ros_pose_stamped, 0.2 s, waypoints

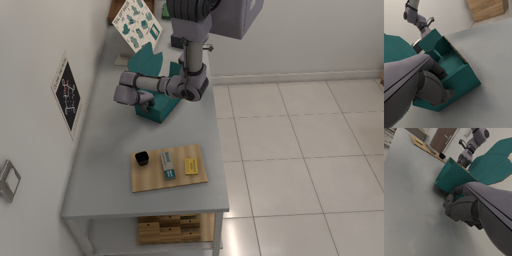R 309 -290 16, 4 26 -96, 15 95 27, 0, tips 33 78 94, 26 105 123, 5 40 64, -11 38 59, -27 36 54. L 333 72 53, 0 -10 -99, 9 99 -10, 3, tips 14 -36 124, 21 -54 124, 5 -54 124, -12 -44 57, -28 -40 51. Base. Camera -337 1004 1110, 30 -62 -72, -91 -42 -2
right_pose: {position: {x: 0.3085, y: -0.2901, z: 0.0159}, orientation: {x: 0.075, y: 0.988, z: 0.134, w: 0.011}}
right_gripper: {position: 0.0000}
right_thumb: {thumb_x: 0.0331, thumb_y: 0.0779, thumb_z: 0.0943}
right_index: {index_x: 0.0260, index_y: 0.1053, index_z: 0.1230}
right_middle: {middle_x: 0.0050, middle_y: 0.0398, middle_z: 0.0643}
right_ring: {ring_x: -0.0112, ring_y: 0.0375, ring_z: 0.0586}
right_little: {little_x: -0.0269, little_y: 0.0362, little_z: 0.0543}
left_pose: {position: {x: 0.3334, y: 0.0721, z: 0.0528}, orientation: {x: 0.043, y: 0.998, z: -0.050, w: 0.004}}
left_gripper: {position: 0.0027}
left_thumb: {thumb_x: 0.0144, thumb_y: -0.0364, thumb_z: 0.1239}
left_index: {index_x: 0.0211, index_y: -0.0543, index_z: 0.1245}
left_middle: {middle_x: 0.0050, middle_y: -0.0540, middle_z: 0.1240}
left_ring: {ring_x: -0.0118, ring_y: -0.0438, ring_z: 0.0566}
left_little: {little_x: -0.0278, little_y: -0.0403, little_z: 0.0510}
base: {forward: 0.0000, left: 0.0000, turn_left: 0.000}

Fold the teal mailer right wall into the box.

right_pose: {position: {x: 0.3085, y: -0.2738, z: 0.0249}, orientation: {x: 0.075, y: 0.984, z: 0.162, w: 0.012}}
right_thumb: {thumb_x: 0.0331, thumb_y: 0.0778, thumb_z: 0.0942}
right_index: {index_x: 0.0263, index_y: 0.1110, index_z: 0.1208}
right_middle: {middle_x: 0.0050, middle_y: 0.0398, middle_z: 0.0642}
right_ring: {ring_x: -0.0108, ring_y: 0.0369, ring_z: 0.0592}
right_little: {little_x: -0.0269, little_y: 0.0359, little_z: 0.0549}
left_pose: {position: {x: 0.3277, y: 0.0712, z: 0.0398}, orientation: {x: 0.042, y: 0.998, z: -0.052, w: -0.003}}
left_gripper: {position: 0.0000}
left_thumb: {thumb_x: 0.0209, thumb_y: -0.0778, thumb_z: 0.1014}
left_index: {index_x: 0.0190, index_y: -0.0350, index_z: 0.1149}
left_middle: {middle_x: 0.0050, middle_y: -0.0364, middle_z: 0.1143}
left_ring: {ring_x: -0.0119, ring_y: -0.0433, ring_z: 0.0565}
left_little: {little_x: -0.0276, little_y: -0.0404, little_z: 0.0510}
